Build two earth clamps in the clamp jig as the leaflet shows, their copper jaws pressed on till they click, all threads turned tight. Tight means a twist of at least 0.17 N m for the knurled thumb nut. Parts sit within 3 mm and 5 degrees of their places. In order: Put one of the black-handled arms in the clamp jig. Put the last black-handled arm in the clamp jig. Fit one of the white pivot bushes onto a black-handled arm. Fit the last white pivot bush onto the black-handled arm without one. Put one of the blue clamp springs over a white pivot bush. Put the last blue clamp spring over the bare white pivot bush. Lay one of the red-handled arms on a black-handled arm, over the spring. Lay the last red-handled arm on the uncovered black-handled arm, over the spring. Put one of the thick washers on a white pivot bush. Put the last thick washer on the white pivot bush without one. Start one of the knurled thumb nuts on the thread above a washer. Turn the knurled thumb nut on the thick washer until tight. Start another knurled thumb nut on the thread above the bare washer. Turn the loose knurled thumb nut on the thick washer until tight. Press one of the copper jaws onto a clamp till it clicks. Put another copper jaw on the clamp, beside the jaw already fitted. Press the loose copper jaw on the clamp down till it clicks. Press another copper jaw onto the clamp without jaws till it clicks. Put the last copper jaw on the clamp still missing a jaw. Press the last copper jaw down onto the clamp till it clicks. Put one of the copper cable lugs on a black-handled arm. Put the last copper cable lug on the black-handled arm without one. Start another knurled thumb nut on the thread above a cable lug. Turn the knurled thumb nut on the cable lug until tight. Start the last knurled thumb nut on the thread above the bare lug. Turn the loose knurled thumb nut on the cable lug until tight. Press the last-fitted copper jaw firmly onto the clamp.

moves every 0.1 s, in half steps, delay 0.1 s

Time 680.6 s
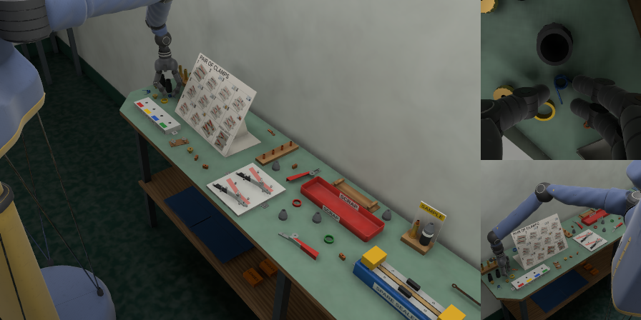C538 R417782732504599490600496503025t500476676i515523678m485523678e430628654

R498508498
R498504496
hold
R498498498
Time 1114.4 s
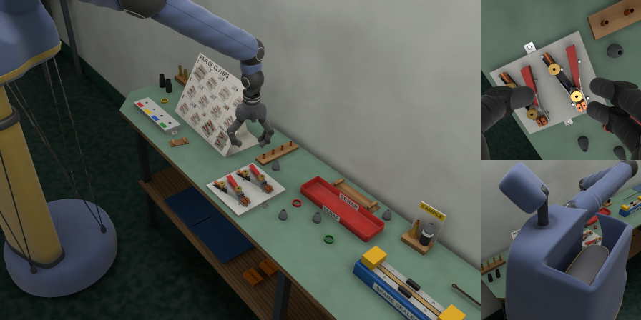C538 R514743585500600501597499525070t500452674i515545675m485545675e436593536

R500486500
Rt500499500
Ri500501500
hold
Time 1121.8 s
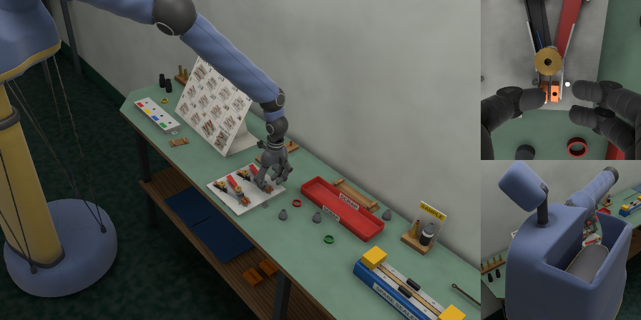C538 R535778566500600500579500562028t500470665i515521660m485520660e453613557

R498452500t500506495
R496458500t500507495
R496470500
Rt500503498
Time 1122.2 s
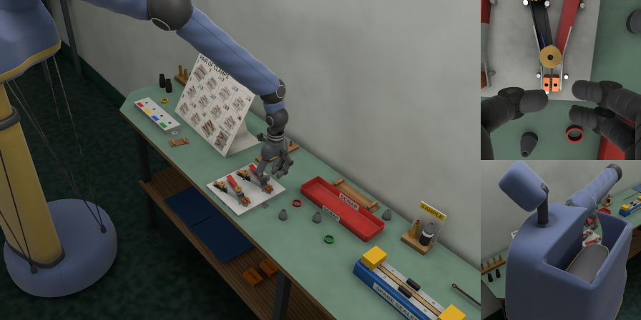C538 R535770566500600500579500561021t500477659i515521660m485520660e451608554

R498496500
hold
hold
R494490500
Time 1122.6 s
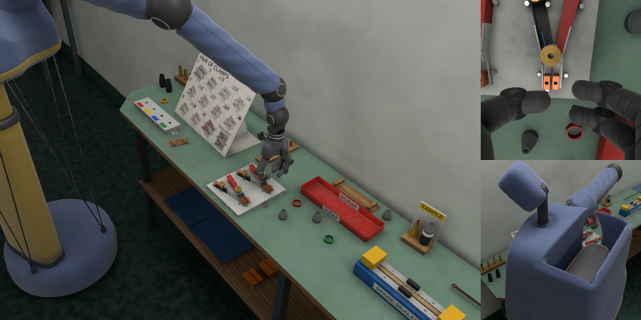C538 R535770566500600500579500562020t500478659i515521660m485520660e451608554

R488482502
R474476507
R460470509e487486480
R444462512e479478471
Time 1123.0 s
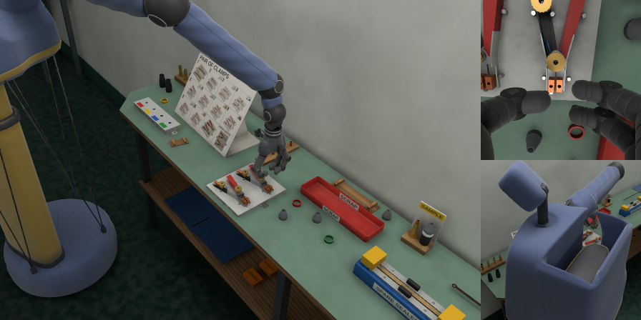C538 R530766568500600500579500562020t500478659i515521660m485520660e448603549

R431454518t500496500i500504500m500505500e471468463
R425452521t500487500i500513500m500513500e471462467
R425454519t500484506i500521511m500521511e473466471
R437460516t500480516i500525518m500525518
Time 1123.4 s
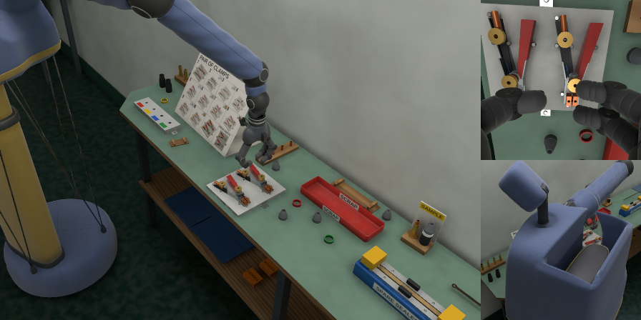C538 R515756572501600499579500562042t500467660i515531663m485531663e439593539

R450468514t500482516
R468478509t500488511i500510508m500510508
R480486505i500503502m500503502
R490494502
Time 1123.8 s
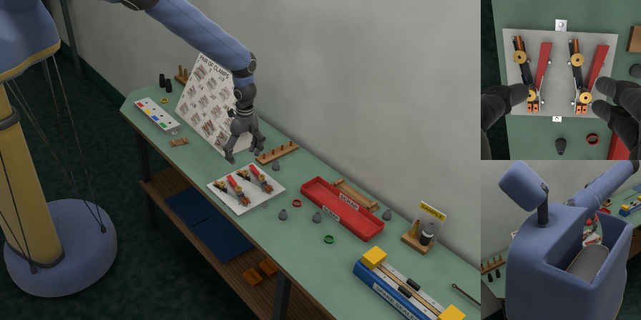C538 R507751574501600500579500562079t500449677i515550678m485550678e435588536

R494496502
Rt500499500
hold
hold
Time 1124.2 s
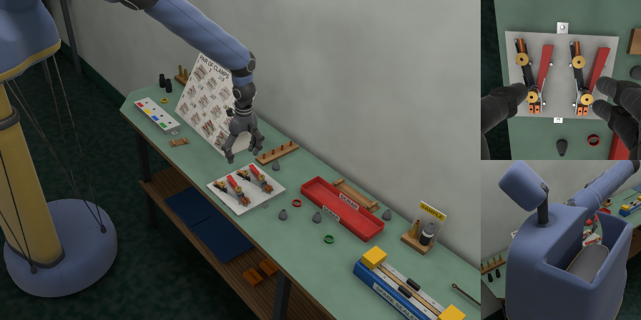C538 R506751574500600500579500561079t500449677i515550678m485550678e435588536

Rt500499500
R498498500
hold
hold
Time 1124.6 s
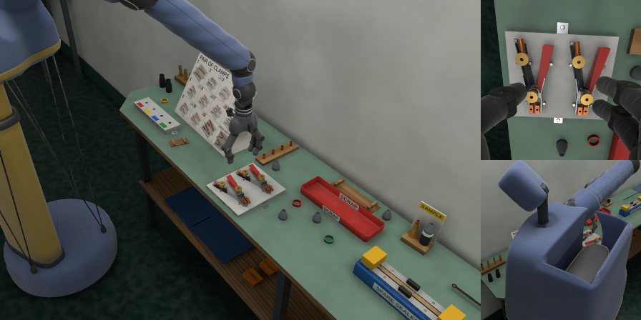C538 R507751574500600500579500561080t500448677i515550678m485550678e435588536

hold
hold
hold
hold
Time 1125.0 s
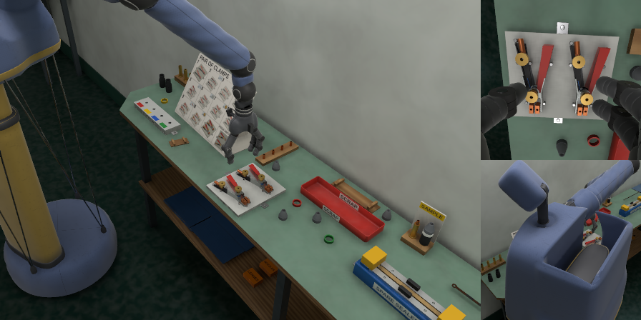C538 R507751574500600500579500561080t500448677i515550678m485550678e435588536

done
